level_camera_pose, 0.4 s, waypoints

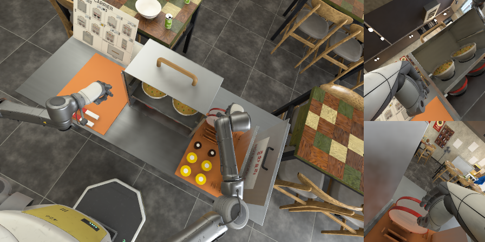R 391 864 352, 0 100 0, 46 0 89, 25, tips 15 30 134, 26 71 135, 7 71 135, -11 43 71. L -201 826 408, 33 87 37, -58 50 -64, 0, tips 22 -47 87, 19 -50 134, 7 -47 80, -11 -44 72. Base. Camera 1077, 16 93 33, 99 -17 0
R598716338500600500546500589025t500500500i500500500m500500500r500500500 L450707352533587537442550436000t500500500i500500500m500500500r500500500 B500500500

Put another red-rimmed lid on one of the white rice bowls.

R598728338500600500545500589025i500500501 Lt500499500i500498501
